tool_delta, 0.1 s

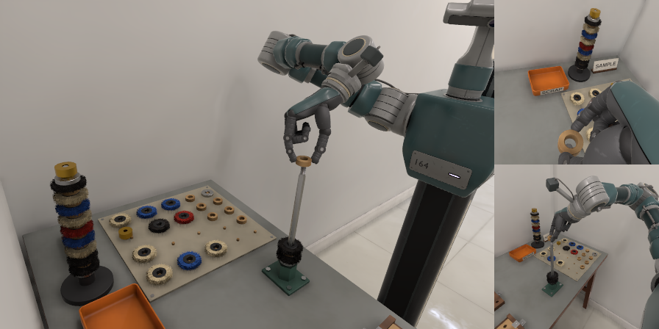R 127 233 552, 1 91 -42, -100 1 1, 14, tips 15 26 124, 15 67 126, 6 43 68, -10 42 60, -22 40 55. Base. Camera 535, 3 43 90, 100 -8 0

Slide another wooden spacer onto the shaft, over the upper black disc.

R494499513500500500486t500504499i501496499m500500500r501499500l501500500 B500500500
